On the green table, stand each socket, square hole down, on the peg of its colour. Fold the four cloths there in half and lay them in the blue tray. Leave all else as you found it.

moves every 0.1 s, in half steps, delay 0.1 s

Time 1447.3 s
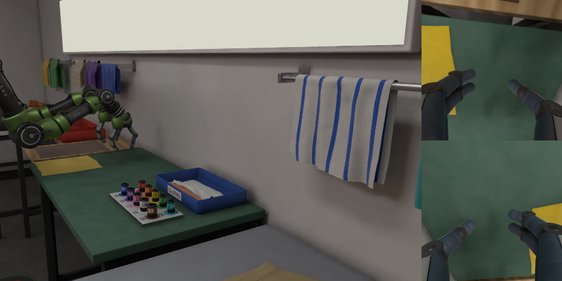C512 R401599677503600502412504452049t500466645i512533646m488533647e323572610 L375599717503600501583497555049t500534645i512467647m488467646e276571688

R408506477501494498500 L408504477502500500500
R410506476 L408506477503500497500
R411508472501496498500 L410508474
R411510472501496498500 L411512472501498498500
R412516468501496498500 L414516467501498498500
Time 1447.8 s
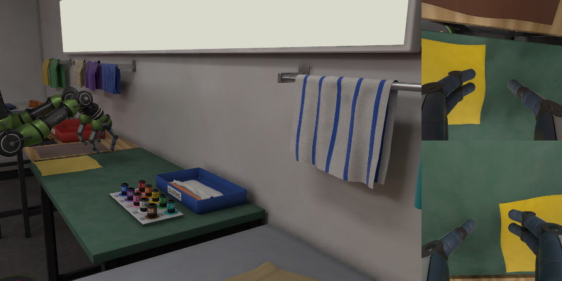C512 R379601671506600503414507449050t500466645i512533646m488533647e309577598 L352601712506600503583493555049t500534645i512467647m488467646e255577683

R416520467 L415520465
R417524462501498498500 L419524462501500498500
R421526461 L420526459
R427526462501498498500 L429526460501500498500
R437524468 L436524466
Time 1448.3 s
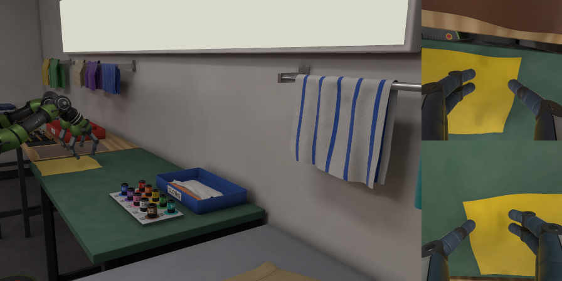C512 R360605663508600505415509447050t500466645i512533646m488533647e297578582 L333605704508600505582491556049t500534645i512467647m488467646e233578678

R453518476502498500500 L455518474502500500500
R468512485 L469512483
R484506492
R493502496 L493502496
hold
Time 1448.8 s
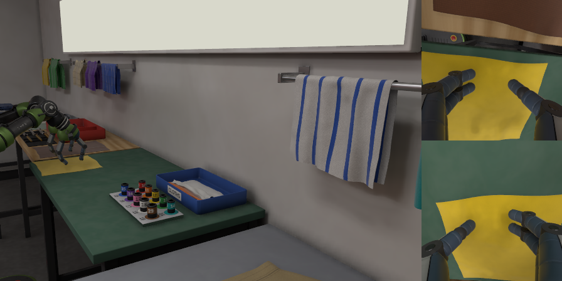C512 R350609658509599506416511447050t500466645i512533646m488533647e292577571 L324609698508599506582490556049t500534645i512467647m488467646e221576678

hold
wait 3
L502500500
hold
hold
hold
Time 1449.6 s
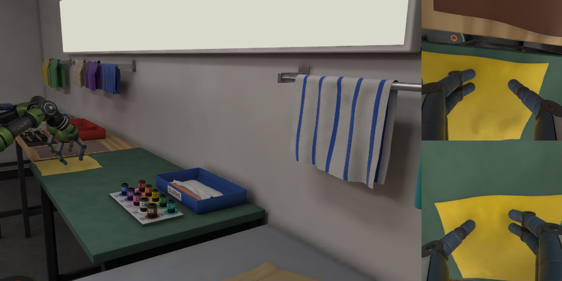C512 R350609658509599506416510447050t500466645i512533646m488533647e292577571 L324609698508599506582490556049t500534645i512467647m488467646e221576678

R498502499 L498502499
R498504499 L498504499
R497510497 L497510497
R497514497 L495514497
R497518495 L495518497500502498500
R496520493 L494520499
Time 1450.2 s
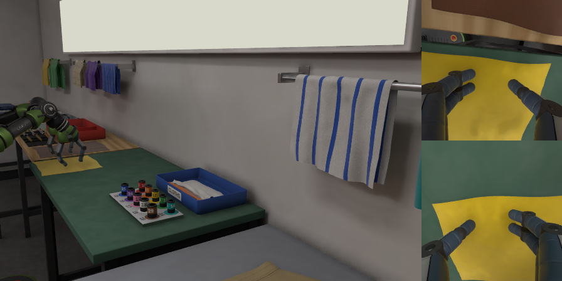C512 R349611658509599506416510447050t500466645i512533646m488533647e292576570 L324611698508599506582490556049t500534645i512467647m488467646e221576678

R496520493 L496520499
R497518495 L496518499
R497514497500502498500 L498512499
R497508497 L498508499
R498504499
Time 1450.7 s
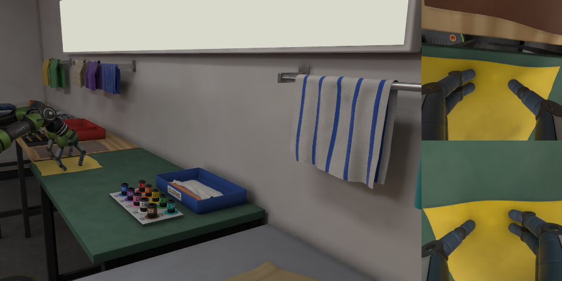C512 R349615657509599505416510447050t500466645i512533646m488533647e291576568 L323615698509599505583490555049t500534645i512467647m488467646e218576678

hold
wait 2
L498500500
R500502498 L498502500
R500504498 L498504500
L500504498
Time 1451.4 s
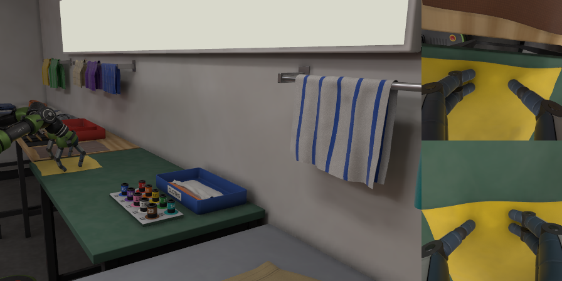C512 R349616657509599505416511447050t500466645i512533646m488533647e291576568 L323616698509599505583489555049t500534645i512467647m488467646e218576678

R498504499 L500504500
hold
R500502500
R505502503 L503502503
R507502504 L507500504
R510502506i500500501 L510500506
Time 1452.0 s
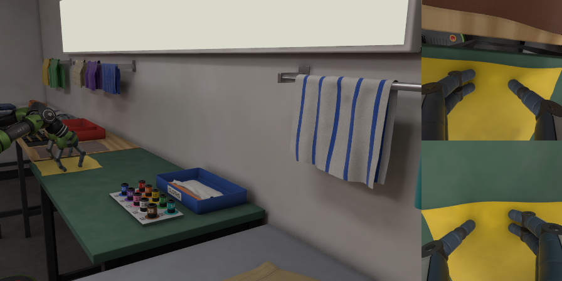C512 R349616657509599505416511447050t500466645i512533646m488533646e291576568 L323616698509599505583490555050t500534645i512467646m488467646e219576678

R510502506 L510502506
R510502508 L510502508
R510502508i500496500m500498500 L510500508
R512502507 L510502508i500504500
R512500507i500493500 L510502506i500505500
